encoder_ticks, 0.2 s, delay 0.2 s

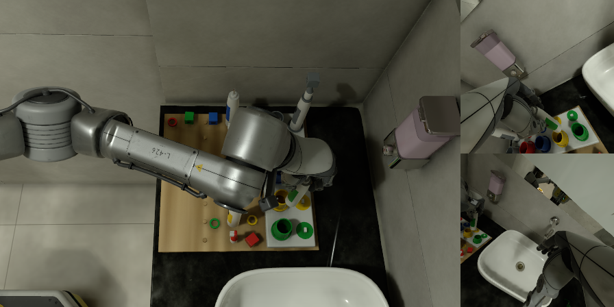R joints 92 31 -60 91 -120 95 -106, 619 61 389, 0 0 -100, 100 0 0, 104, tips 9 -10 133, 25 112 135, 7 113 135, -11 113 131. L joints 44 41 -26 80 33 -76 37, 790 388 194, 0 -1 -100, -98 -20 1, 18, tips 16 -34 134, 26 -68 135, 6 -67 135, -11 -47 60. Torso joints 846. Camera 622 135 926, 4 39 -92, 100 0 5
3098,2401,1361,3088,682,3126,846,104,9,-10,133,25,112,135,7,113,135,-11,113,131,2552,2517,1751,2961,2420,1188,2472,18,16,-34,134,26,-68,135,6,-67,135,-11,-47,60,846

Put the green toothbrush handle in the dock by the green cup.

3100,2399,1362,3088,682,3128,847,104,9,-10,133,25,112,135,7,113,135,-11,113,131,2598,2446,1694,2852,2380,1249,2498,3,17,-56,127,24,-58,132,6,-57,131,-11,-47,60,846
